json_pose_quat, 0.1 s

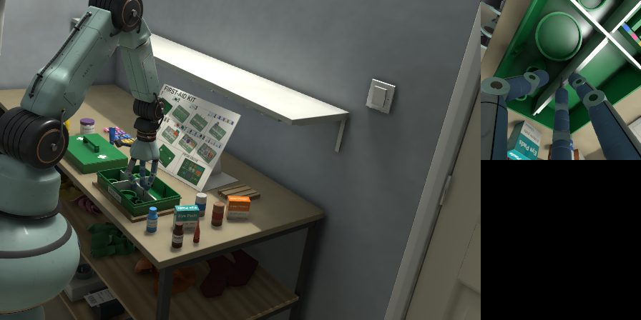R 365 173 69, -4 0 -100, 99 14 -4, 25, tips 0 -25 146, 11 13 155, -15 10 155. Base. Camera -371 -1101 779, 62 69 -38, 77 -62 14
{"arm": {"position": [0.365, 0.173, 0.069], "rotation": [0.013, -0.658, -0.753, 0.013], "gripper": 0.025, "thumb": [0.000, -0.025, 0.146], "index": [0.011, 0.013, 0.155], "middle": [-0.015, 0.010, 0.155]}, "base": [0.000, 0.000, 0.000]}

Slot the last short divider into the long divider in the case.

{"arm": {"position": [0.364, 0.173, 0.072], "rotation": [0.013, -0.657, -0.753, 0.015], "gripper": 0.024, "thumb": [0.000, -0.026, 0.146], "index": [0.011, 0.011, 0.155], "middle": [-0.015, 0.011, 0.155]}}
